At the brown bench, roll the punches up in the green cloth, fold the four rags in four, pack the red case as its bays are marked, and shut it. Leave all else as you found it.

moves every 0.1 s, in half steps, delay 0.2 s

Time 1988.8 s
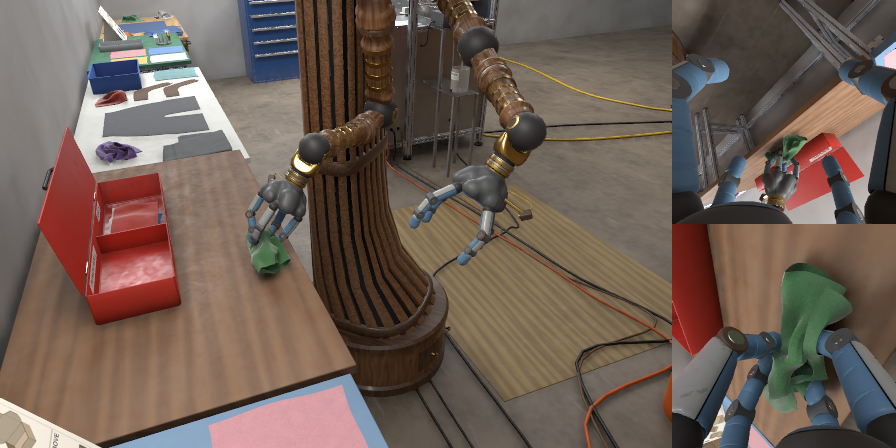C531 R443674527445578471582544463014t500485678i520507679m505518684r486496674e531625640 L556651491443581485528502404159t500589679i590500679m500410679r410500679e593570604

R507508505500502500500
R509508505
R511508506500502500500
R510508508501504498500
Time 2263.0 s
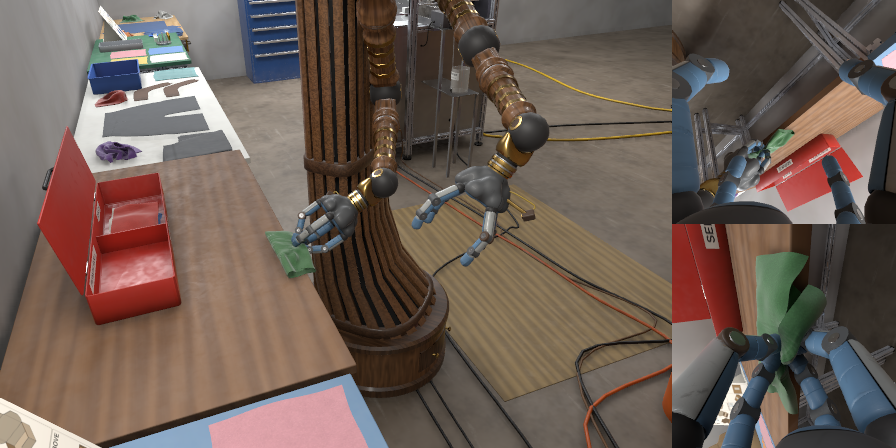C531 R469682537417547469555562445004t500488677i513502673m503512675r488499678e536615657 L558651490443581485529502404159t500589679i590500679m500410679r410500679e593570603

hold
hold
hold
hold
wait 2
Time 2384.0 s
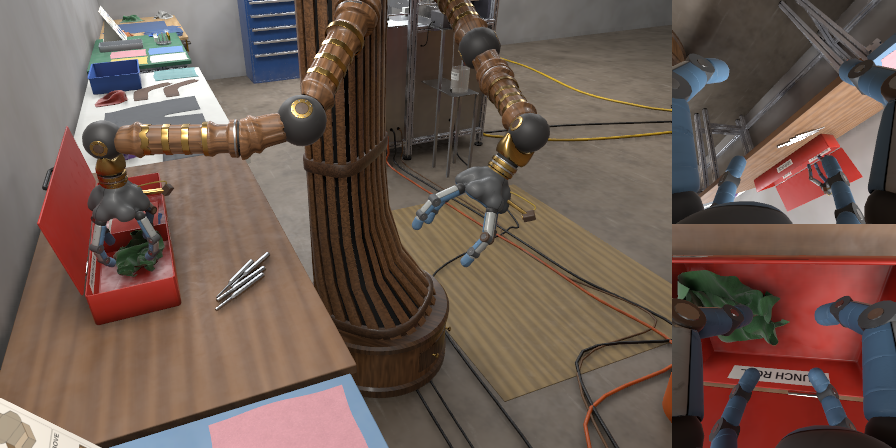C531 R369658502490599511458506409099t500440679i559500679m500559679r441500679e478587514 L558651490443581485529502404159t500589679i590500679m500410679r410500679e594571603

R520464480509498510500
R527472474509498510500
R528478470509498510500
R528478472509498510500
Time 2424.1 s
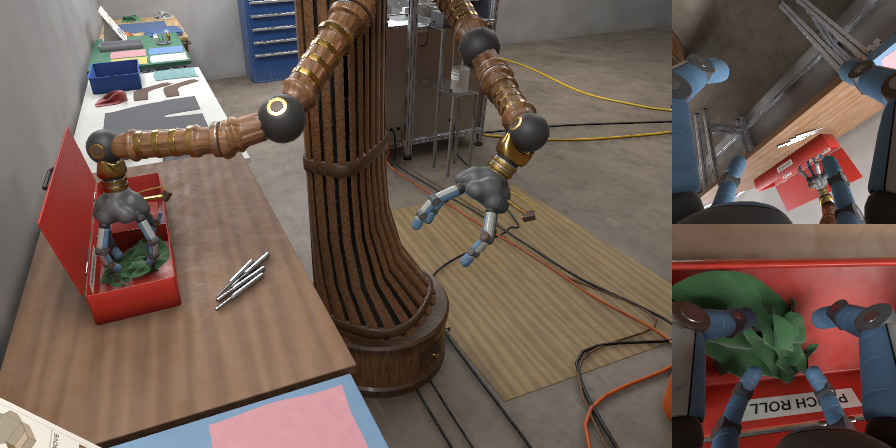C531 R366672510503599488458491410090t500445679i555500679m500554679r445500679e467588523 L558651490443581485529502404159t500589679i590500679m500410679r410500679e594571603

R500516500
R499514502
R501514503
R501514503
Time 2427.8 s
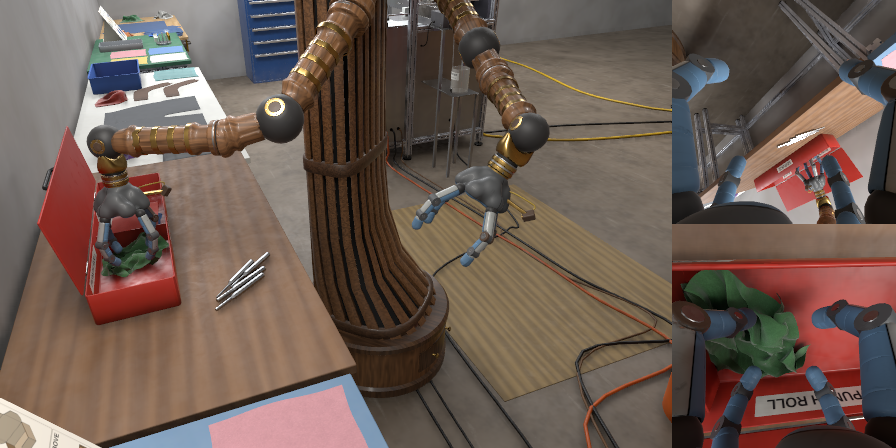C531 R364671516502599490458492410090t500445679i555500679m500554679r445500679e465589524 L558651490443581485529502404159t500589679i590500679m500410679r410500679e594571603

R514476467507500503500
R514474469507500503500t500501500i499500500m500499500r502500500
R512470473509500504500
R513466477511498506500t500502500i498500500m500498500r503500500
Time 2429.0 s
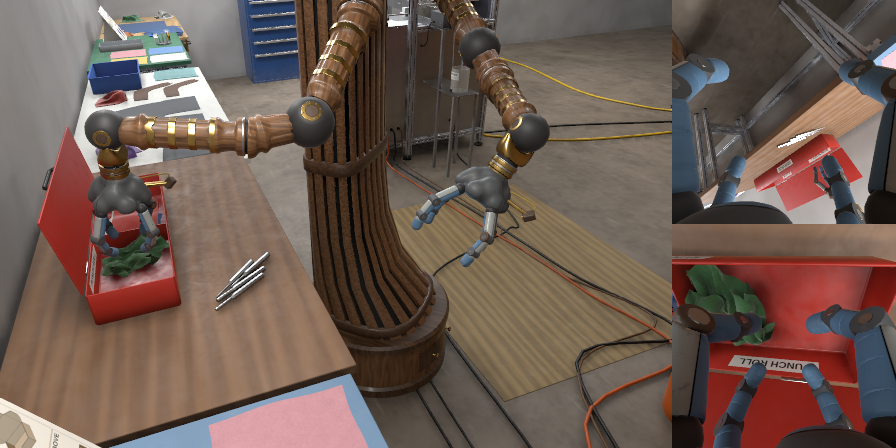C531 R372651498487599511458505409076t500452678i547500678m500548678r454500678e482588513 L558651490443581485529502404159t500589679i590500679m500410679r410500679e594571603

R523484468509498510500t500494501i507500501m500507501r492500501
R521486472509500510500t500497500i503500500m500504500r495500500
R522484470509500510500t500494500i507500500m500507500r493500500
R522486470508498507500t500498500i502500500m500502500r498500500
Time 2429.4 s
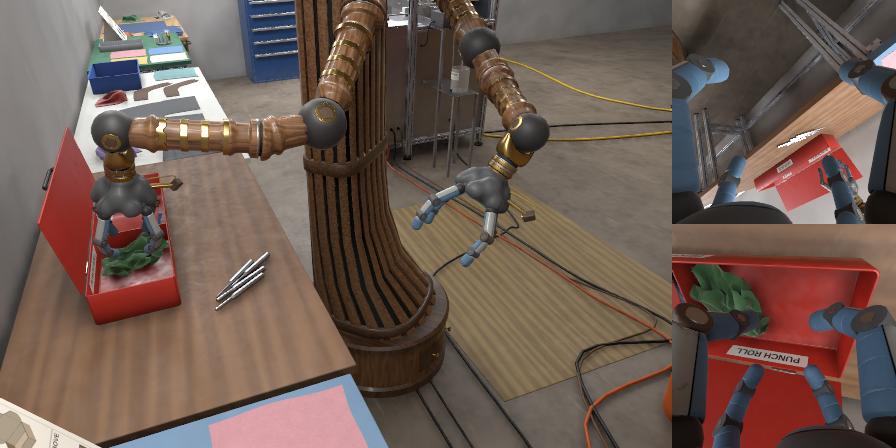C531 R377647492480596518459508409085t500448679i552500679m500552679r449500679e489588510 L558651490443581485529502404159t500589679i590500679m500410679r410500679e594571603

R522486470508498507500t500494500i507500500m500506500r494500500
R519486473507498509500
R513490483
R503496497502500501500
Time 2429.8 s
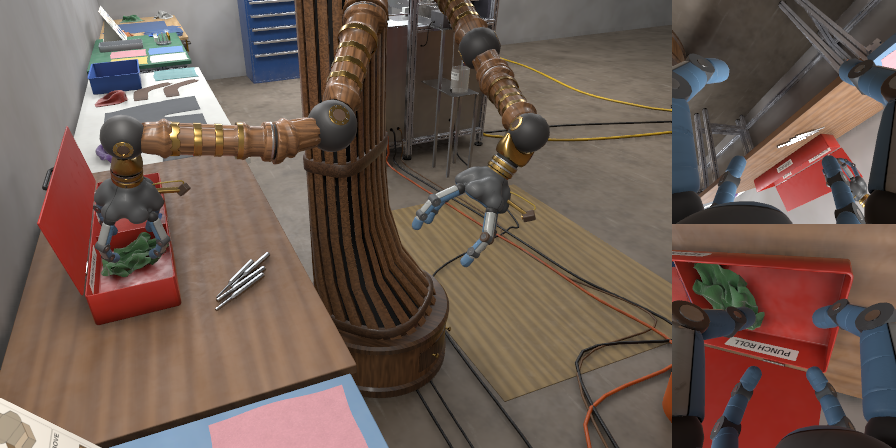C531 R381644485474593524459512410095t500442679i557500679m500557679r443500679e494589509 L558651490443581485529502404159t500589679i590500679m500410679r410500679e594571603

hold
R499500504500500500500
R498500506t500502500i498500500m500498500r502500500
R493502512503500499500t500504499i496500499m500496499r505500499
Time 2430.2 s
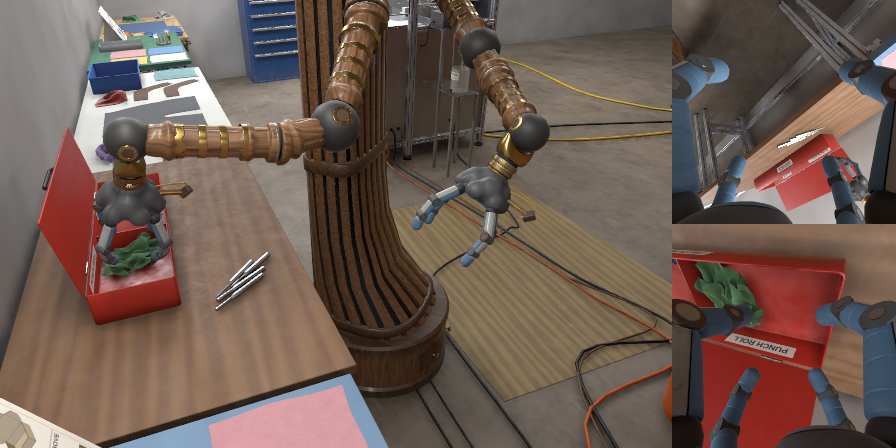C531 R382643483472593526459513410099t500440679i560500679m500559678r441500679e496589509 L558651490443581485529502404159t500589679i590500679m500410679r410500679e594571603

R487506523t500502500i498500500m500498500r502500500
R483508528504502500500t500503500i497500500m500497500r503500500
R482508530504502500500t500508498i489500498m500490498r511500497
R483508528505502498500t500504500i496500500m500497500r503500500
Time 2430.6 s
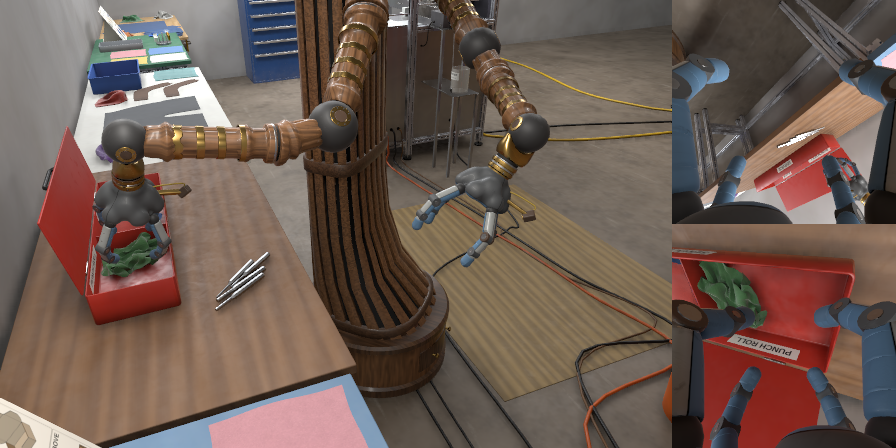C531 R380645486473592527459514410094t500443679i557500678m500557678r444500679e495589509 L558651490443581485529502404159t500589679i590500679m500410679r410500679e594571603

R483508528t500504499i495500499m500495499r506500499
R484508526504500500500t500510498i487500497m500487497r513500497
R484508526504500500500t500503501i497500501m500498501r502500501
R484506526504502500500t500499501i501500501r499500501
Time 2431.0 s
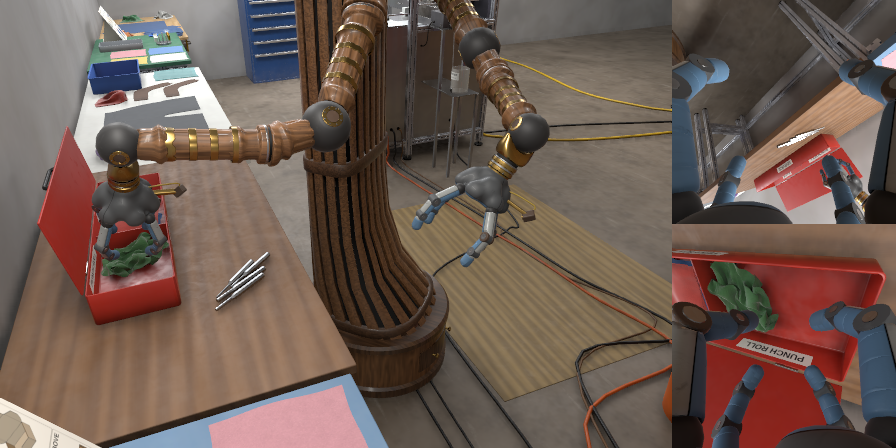C531 R377647492474592531458518411081t500449678i550500678m500550677r451500678e491590511 L558651490443581485529502404159t500589679i590500679m500410679r410500679e594571603

R483506528504502500500t500502500i496500500m500496500r504500500e480494501
R484508526505500498500t500501501i500500501m500500501r500500501e480492501
R484508526505500498500t500502500i497500500m500497500r502500500
R483508528504502500500t500509498i488500497m500488497r512500497
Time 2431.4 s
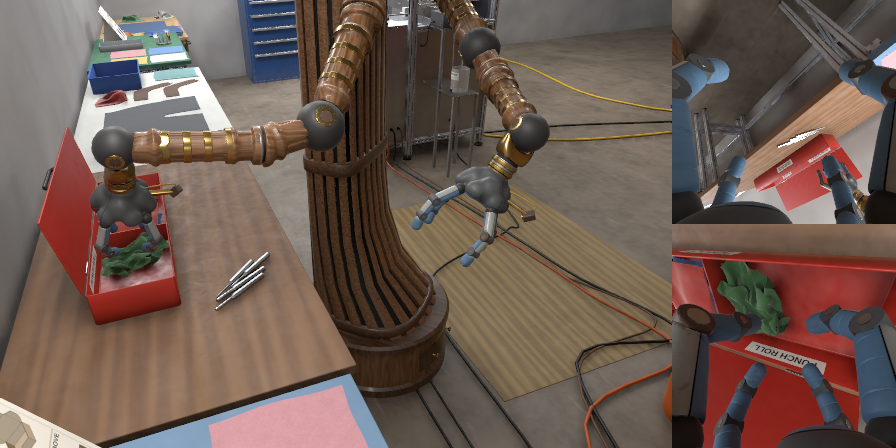C531 R373649497475590535457522412071t500454678i545500677m500545677r456500677e488590512 L558651490443581485529502404159t500589679i590500679m500410679r410500679e594571603

R483508528504502500500t500504500i497500501m500497501r503500501
R483508528504502500500t500499501i501500501m500501501r499500501
R481508527504502500500t500503499i496500499m500496499r504500499
R484508526504500500500t500501501i499500501m500499501r500500501
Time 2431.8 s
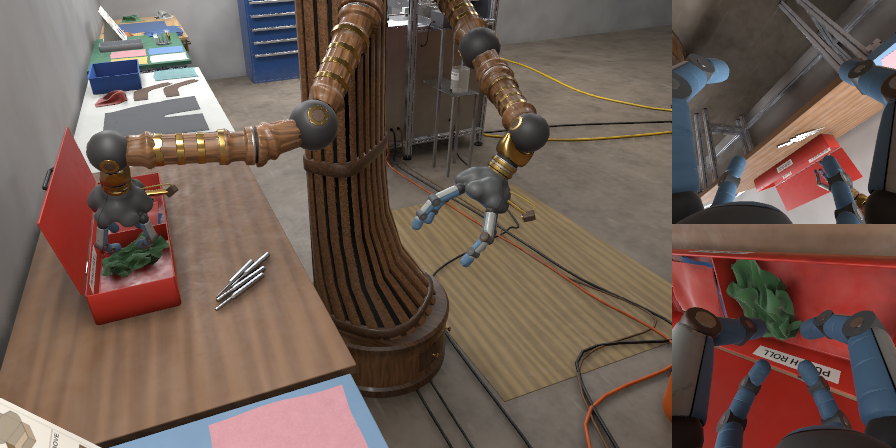C531 R370651502476589538457526414060t500459678i539500678m500539678r462500677e484590513 L558651490443581485529502404159t500589679i590500679m500410679r410500679e594571603

R484510526504500500500t500502499i497500499m500497499r503500499
R485520522504502500500t500508497i487500495m500487495r513500495
R487526519505502498500t500501500i499500500m500499500r501500500
R489530519507502498500t500505499i493500498m500493498r507500498
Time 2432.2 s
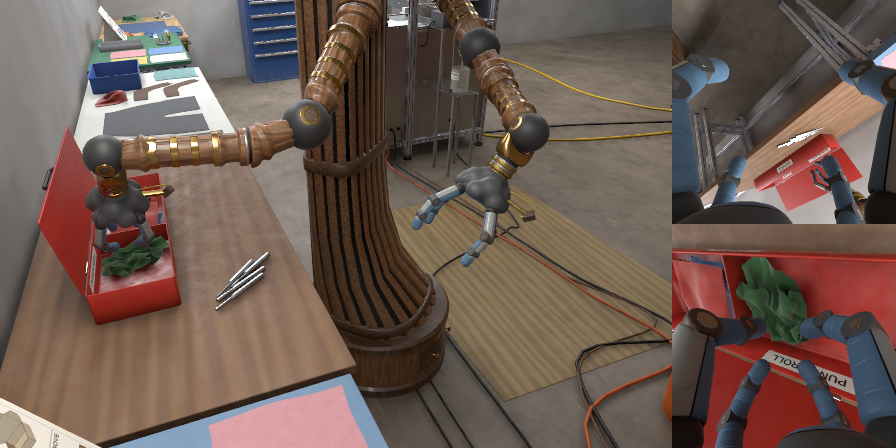C531 R366654508477588542456529415058t500460678i537500677m500538677r463500677e480590516 L558651490443581485529502404159t500589679i590500679m500410679r410500679e594571603

R489532517506502500500t500496503i508500504m500508504r492500504
R489532517504502500500t500497502
R490530515504500500500
R489530517504500500500
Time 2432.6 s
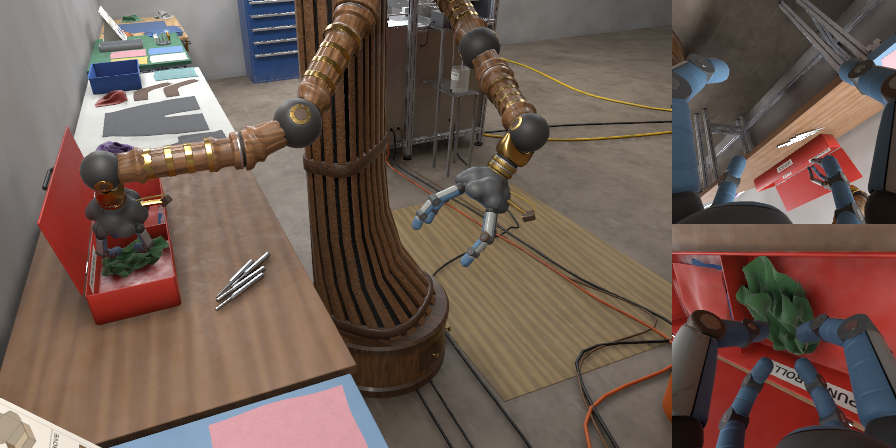C531 R364661511479586547455534417052t500463678i534500677m500535677r466500677e475590518 L558651490443581485529502404159t500589679i590500679m500410679r410500679e594571603

R490532515504502500500
R493528514503502499500
R496522511
R499518508
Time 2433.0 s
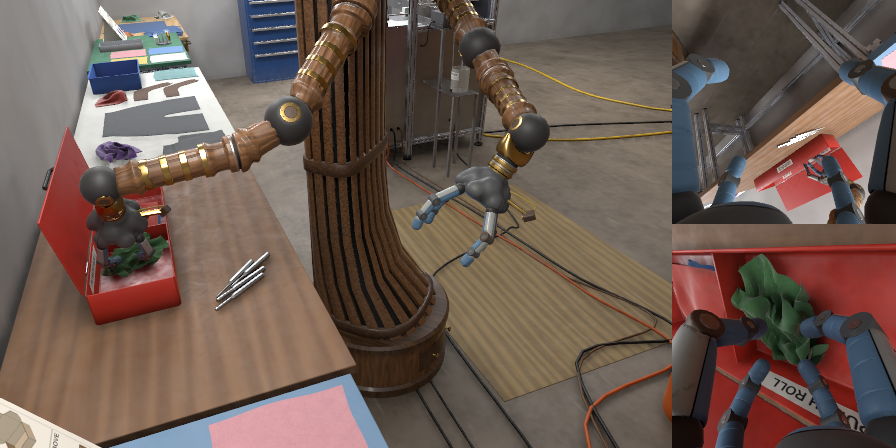C531 R362667514480584550454537419059t500461679i539500679m500539679r462500679e470590521 L558651490443581485529502404159t500589679i590500679m500410679r410500679e594571603

R499518508
R499520508
R498518510
R497512507
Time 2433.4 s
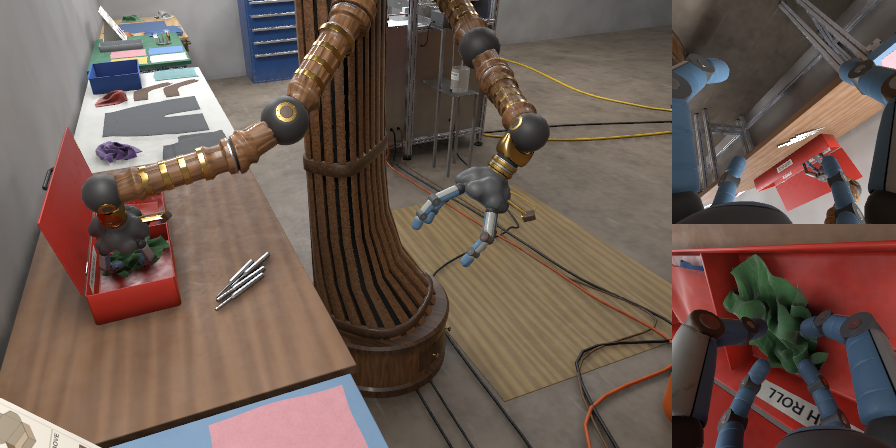C531 R361672515480584550454538419059t500461679i539500679m500539679r462500679e468590523 L558651490443581485529502404159t500589679i590500679m500410679r410500679e594571603

R499508504
R501506503
R500506504
R500506504
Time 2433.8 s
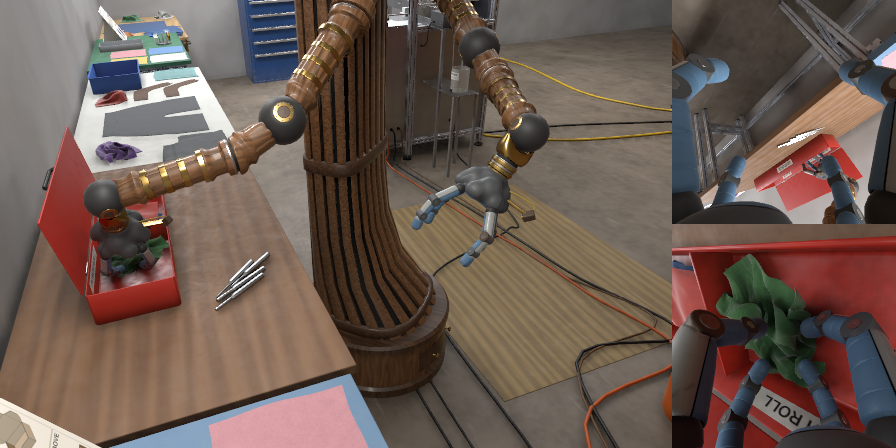C531 R361675516480584550454538419059t500461679i539500679m500539679r462500679e467590524 L558651490443581485529502404159t500589679i590500679m500410679r410500679e594571603

R499506504
hold
hold
hold
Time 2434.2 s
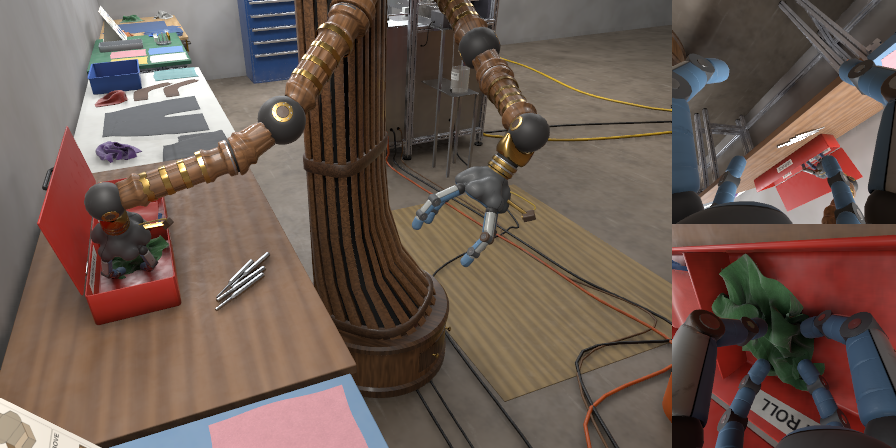C531 R361677516480584550454537419058t500461679i539500679m500538679r462500679e466590525 L558651490443581485529502404159t500589679i590500679m500410679r410500679e594571603

hold
R503500499
R505500493i501500500
R506498489m501502500
R506498489
R508498490
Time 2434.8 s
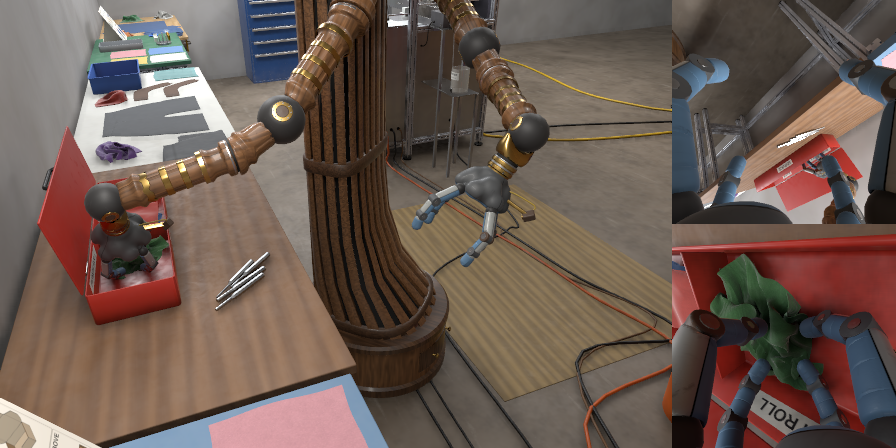C531 R361677515480584550454537419058t500461679i538500679m499538679r462500679e466590525 L558651490443581485529502404159t500589679i590500679m500410679r410500679e594571603

R507498492500500500500m500500501
R505498491m500499500
R505498491
R505498491
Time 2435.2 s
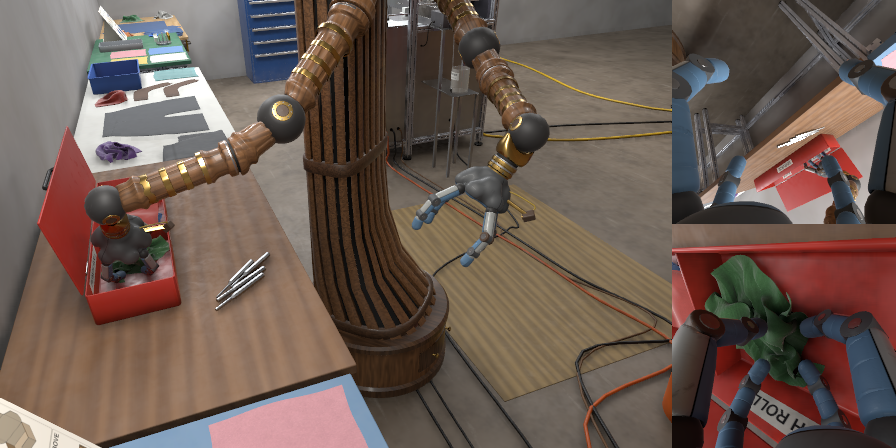C531 R363677512480584550454538419059t500461679i539500679m500540679r462500679e466589524 L558651490443581485529502404159t500589679i590500679m500410679r410500679e594571603

R505500491
R507498492
R508498490
R506498489
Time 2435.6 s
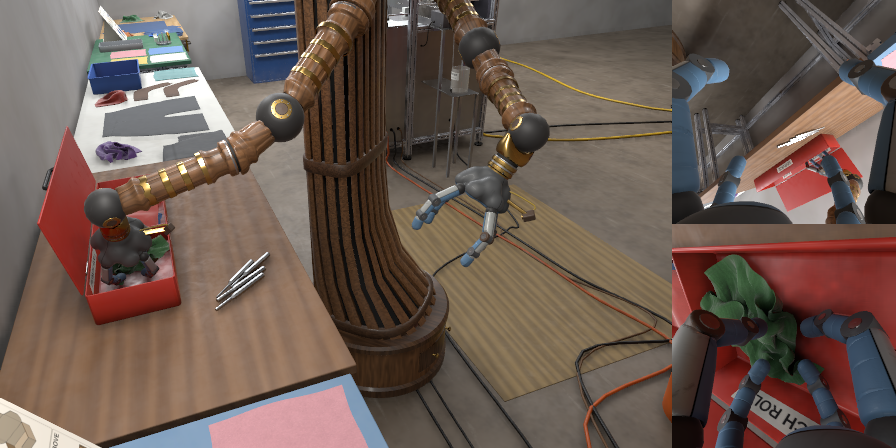C531 R364677509480584551454538419058t500461679i539499679m500539679r462500679e465588523 L558651490443581485529502404159t500589679i590500679m500410679r410500679e594571603

R505498491
R505498491
R505498491496500499500
R505498491i501501500m500501500
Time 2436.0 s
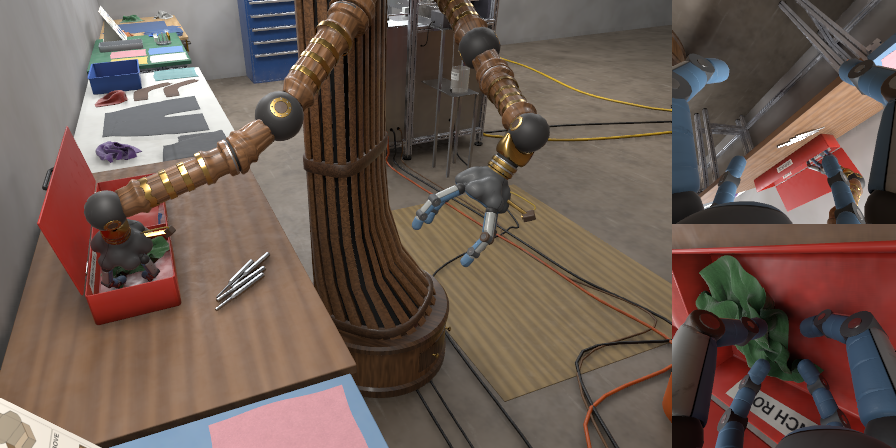C531 R365677507480584551454538419058t500461679i539499679m500539679r462500679e465587523 L558651490443581485529502404159t500589679i590500679m500410679r410500679e594571603

R507498492496500499500
R508498490496500499500
R507498492496500499500
R505498491496500499500
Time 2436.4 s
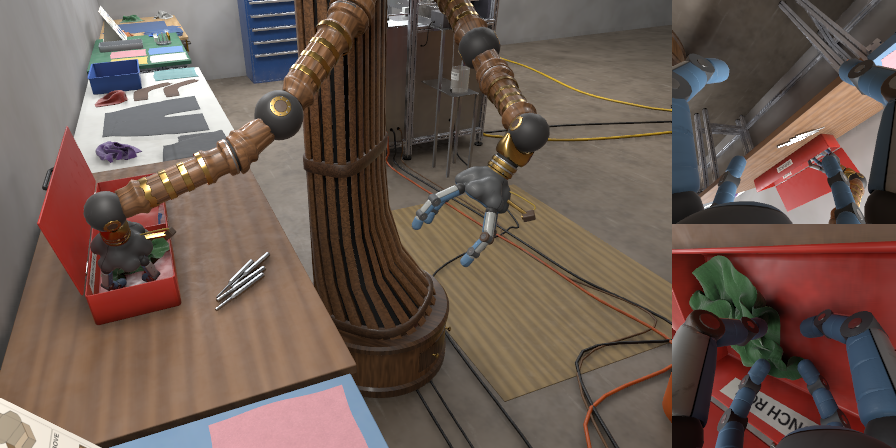C531 R366677504481585549455536419059t500461679i539500679m500539679r462500679e465586522 L558651490443581485529502404159t500589679i590500679m500410679r410500679e594571603

R505498491496500499500
R507498492496500499500
R507498492496500499500
R507498492496500499500
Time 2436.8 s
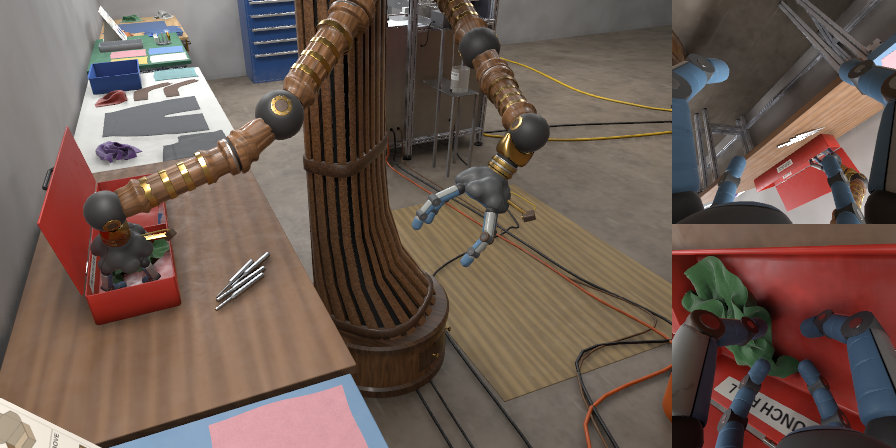C531 R367677501481586547455535418059t500461679i539500678m500539679r462500679e466586521 L558651490443581485529502404159t500589679i590500679m500410679r410500679e594571603

R507498492496500499500
R505498491496500499500
R505498491496500499500
R505498491496500499500
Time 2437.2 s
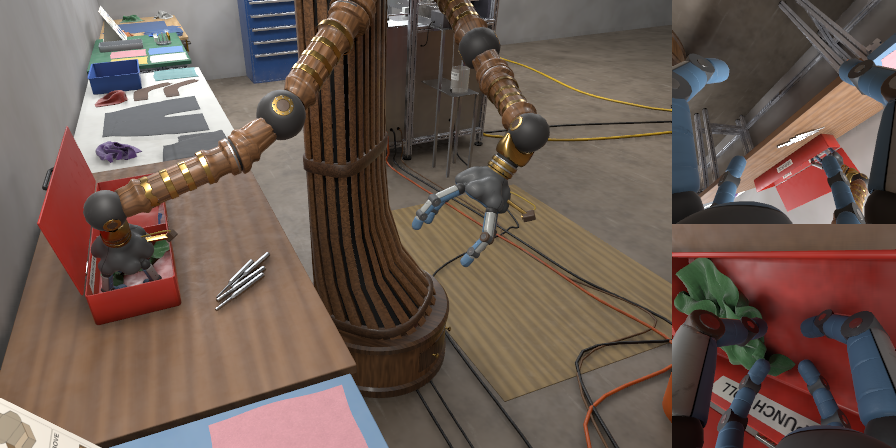C531 R369677498482588544455533417059t500461679i539500678m500539679r462500679e466586520 L558651490443581485529502404159t500589679i590500679m500410679r410500679e594571603

R507498492496500499500e492486493
hold
R502498501
hold
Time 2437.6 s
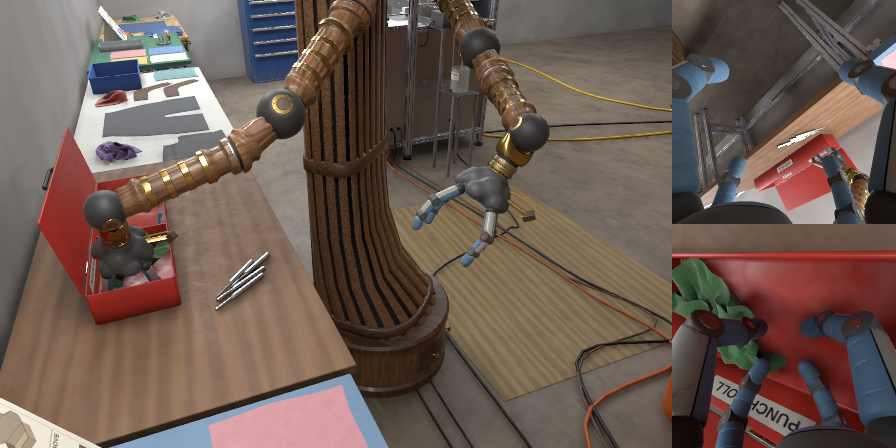C531 R370678496483589542456532416059t500461679i539500678m500539679r462500679e467585519 L558651490443581485529502404159t500589679i590500679m500410679r410500679e594571603

hold
hold
Ri500500501
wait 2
R502480505
R502462505
R500452504
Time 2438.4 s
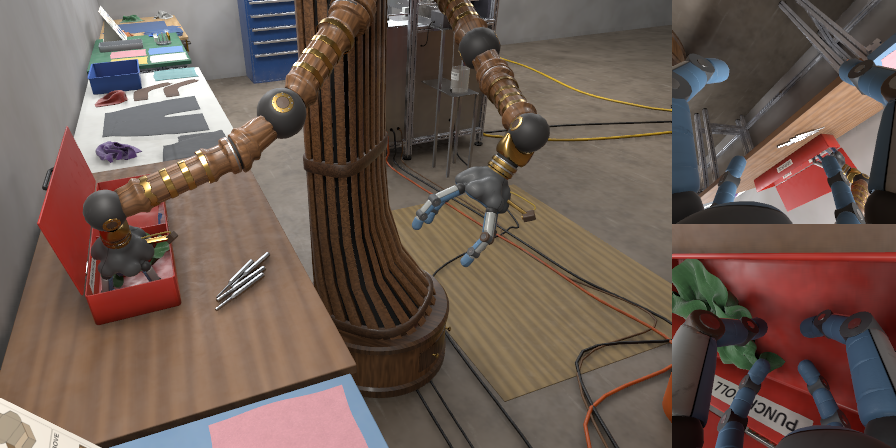C531 R370678495483589542456531416059t500461679i539500679m500539679r462500679e467584519 L558651490443581485529502404159t500589679i590500679m500410679r410500679e594571603

R500452504t500498500i502500500m500502501r497500500
R504454500497500501500
R511458493495498502500t500498500m500502500
R514458492493498502500t500498500i503500500m500503500r497500500
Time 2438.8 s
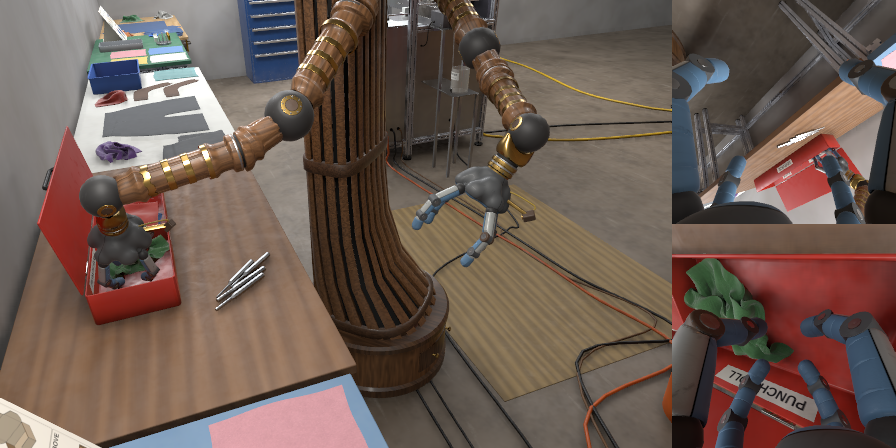C531 R370669495483589542456531416060t500460679i539500679m500540679r461500679e472585516 L558651490443581485529502404159t500589679i590500679m500410679r410500679e594571603

R514458492493498502500m500502500
R514458492495498502500t500496500i504500500m500504500r496500500
R514458492495498502500t500498500i502500500m500502500r498500500e522492482
R512456492493498502500t500496500i504500500m500504500r496500500
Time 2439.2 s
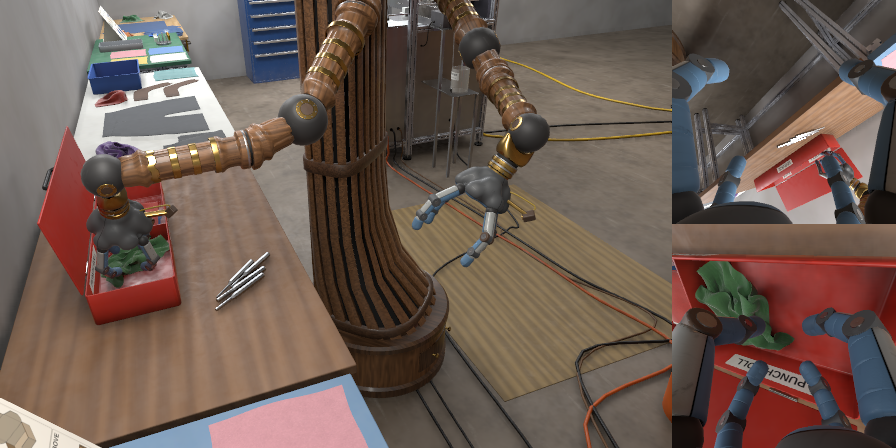C531 R373660493481591537457526414065t500458679i542500679m500543679r458500679e480587513 L558651490443581485529502404159t500589679i590500679m500410679r410500679e594571603

R512458492493500502500t500498500i502500500m500502500r498500500
R515468489495500502500t500495500i506500500m500505500r495500500
R517476483497498503500t500498500i502500500m500502500r498500500
R518482481497498503500t500494500i507500500m500507500r493500500
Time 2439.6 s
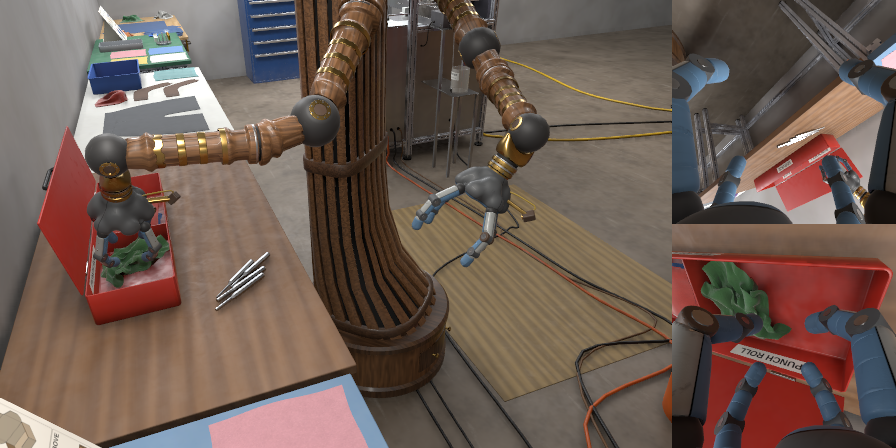C531 R375651490479592532457520412073t500454679i546500679m500546679r454500679e486586510 L558651490443581485529502404159t500589679i590500679m500410679r410500679e594571603

R518482479497498503500t500498500i502500500m500502500r498500500
R518482481497498503500t500494500i506500500m500507500r493500500
R518482479496498505500t500499500i502500500m500502500r498500500
R518482481496498505500t500494500i507500500m500507500r493500500
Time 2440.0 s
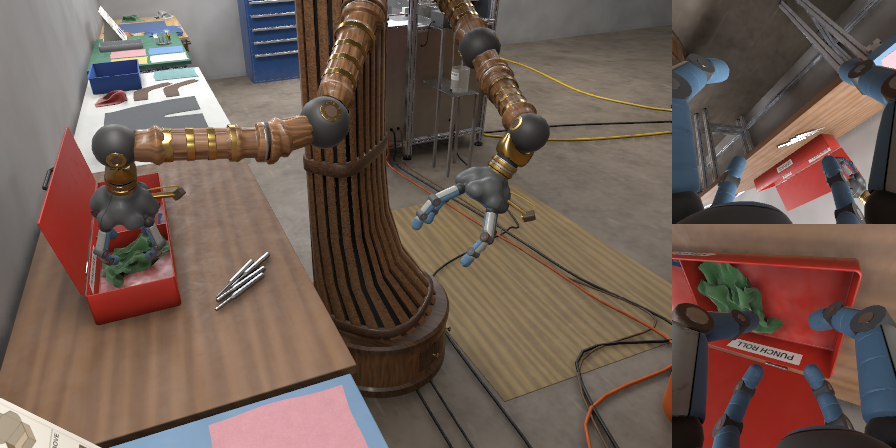C531 R379646485476593529458517411083t500448679i551500679m500551679r449500679e491587508 L558651490443581485529502404159t500589679i590500679m500410679r410500679e594571603

R518482481497498503500t500494500i506500500m500506500r494500500
R510488491
Ri502500499
hold
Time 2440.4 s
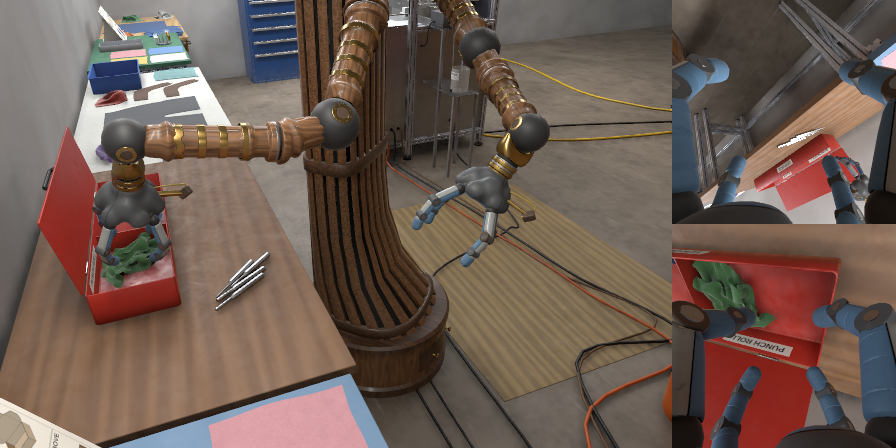C531 R383643480472593526459513410095t500443679i557500680m500557679r443500679e496587507 L558651490443581485529502404159t500589679i590500679m500410679r410500679e594571603

hold
hold
hold
R494502517496500499500t500502499i498500500m500497499r503500499
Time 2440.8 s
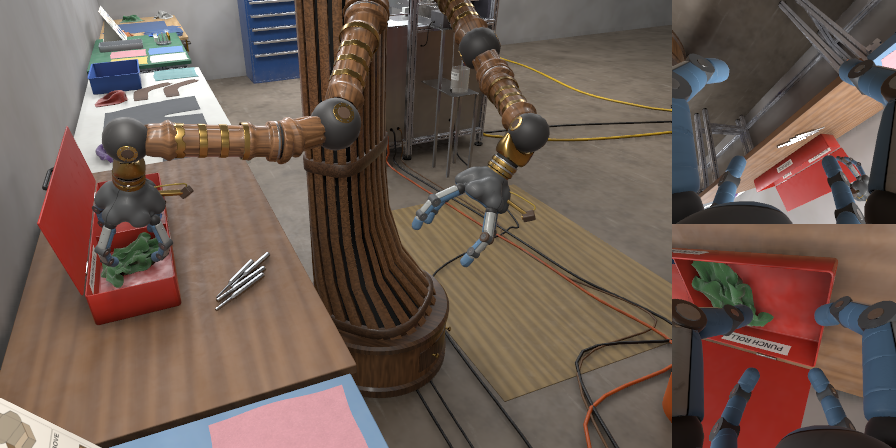C531 R383642480472593526459513410100t500440679i559500679m500560679r440500679e496587507 L558651490443581485529502404159t500589679i590500679m500410679r410500679e594571603

R486506531493500495500t500507499i492500499m500490498r509500498
R482506538493500495500t500505500i495500500m500495500r505500500
R480506535493500495500t500504499i494500499m500494499r506500499
R482506538494502493500t500511497i484500496m500484496r516500496
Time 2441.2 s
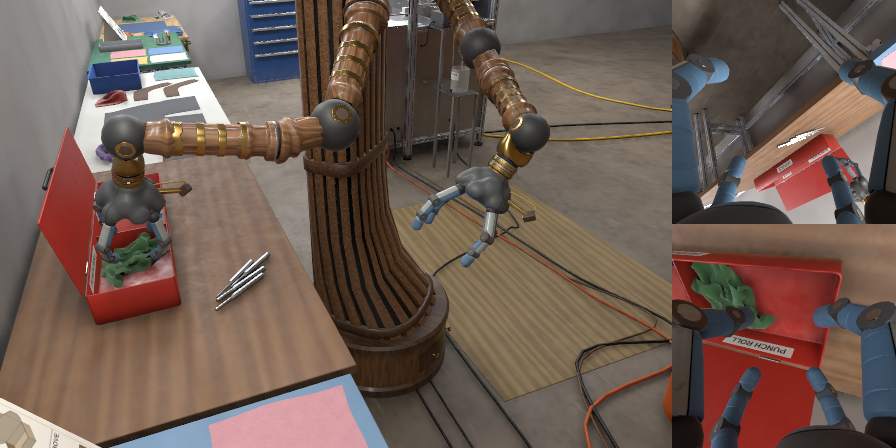C531 R382643484474594523459511409090t500445678i555500678m500554678r445500678e496588508 L558651490443581485529502404159t500589679i590500679m500410679r410500679e594571603

R482508536494502493500t500504501i497500501m500496501r503500501e480494501
R483506534493500495500t500502502i499500502m500500502r501500502
R483506534493500495500t500499501i500500501m500500501r500500501
R482506536494502493500t500510497i485500496m500485496r515500496
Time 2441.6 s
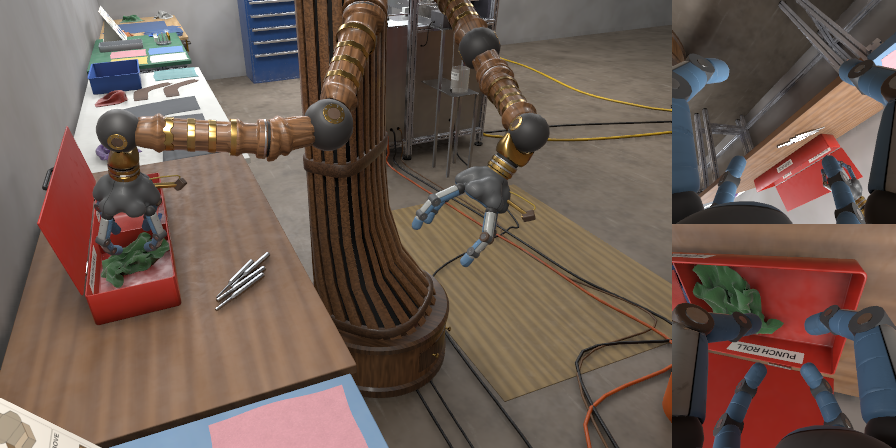C531 R378645491478596519459509409074t500452678i546500678m500546678r454500678e492588509 L558651490443581485529502404159t500589679i590500679m500410679r410500679e594571603

R482506536494502493500t500505500i496500500m500496500r504500500
R482508536493500495500i499500501r500500501
R483508539493500495500t500499501i500500501m500500501r500500501
R484506537494500493500t500508497i487500496m500486496r513500496
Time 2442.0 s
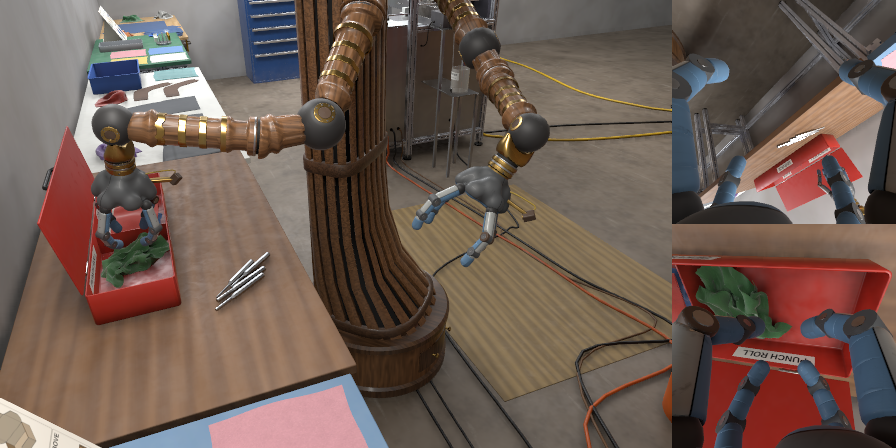C531 R375647498483597514459506409063t500457678i540500677m500540677r460500677e488588511 L558651490443581485529502404159t500589679i590500679m500410679r410500679e594571603

R482506536496502494500t500504500i497500501m500497501r503500501
R482508536495502496500i499500502m500500502r501500502
R482508536493500495500t500501502i501500503m500501503r499500503
R482506536493500495500t500503501i498500501m500498501r502500501
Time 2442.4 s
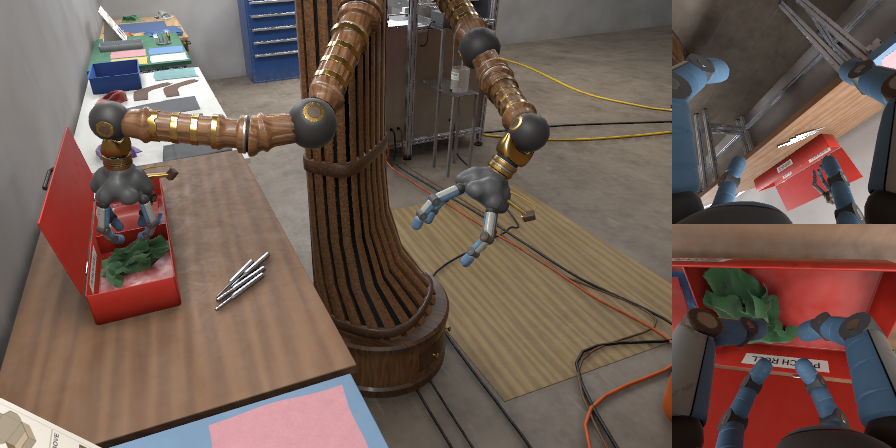C531 R371649505487599510458504409054t500461678i535500677m500535677r465500677e484588513 L558651490443581485529502404159t500589679i590500679m500410679r410500679e594571603

R483508534493500495500t500504500
R484518530494500493500t500504499i493500498m500493498r507500498e472492507
R486528527496500494500t500507497i489500495m500489495r511500495
R485532522496502494500t500501500i501500500m500501500r499500500
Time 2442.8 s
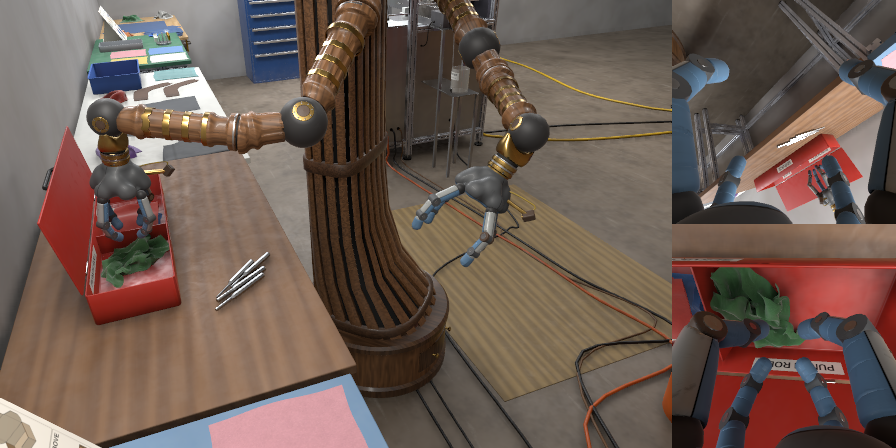C531 R368652512490599505459501409051t500464679i535500679m500534679r465500679e479589515 L558651490443581485529502404159t500589679i590500679m500410679r410500679e594571603

R485532522496500494500
R486532525496500494500r494500503
R486534525496500494500i502500501
R486534525496500494500
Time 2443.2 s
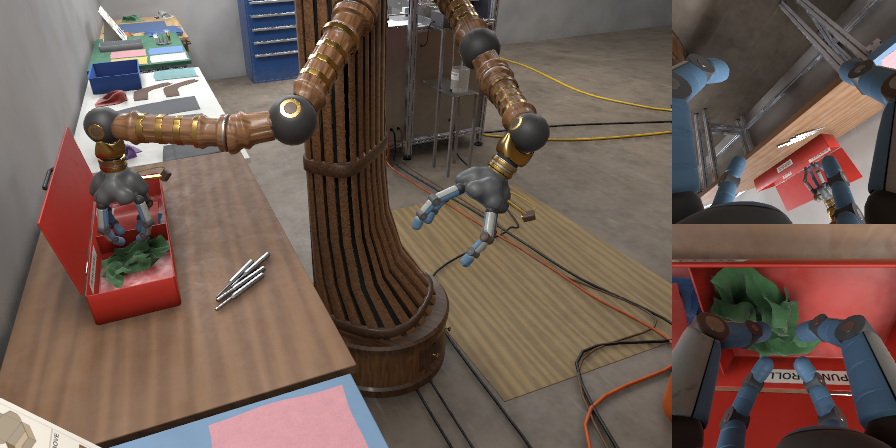C531 R365659516495600503459500409047t500466678i533500678m500533678r467500678e473588518 L558651490443581485529502404159t500589679i590500679m500410679r410500679e594571603

R487532523495500496500
R493528514
R498526506
R500524504500500500500
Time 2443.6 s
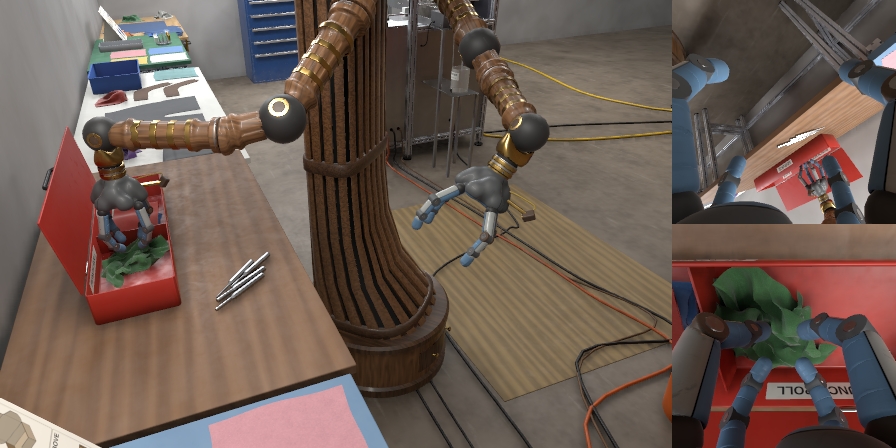C531 R362666521499600500458499409048t500466679i534500679m500534679r466500679e467589522 L558651490443581485529502404159t500589679i590500679m500410679r410500679e594571603

R500524504
R499524504
R499524502
R499524502e494498504
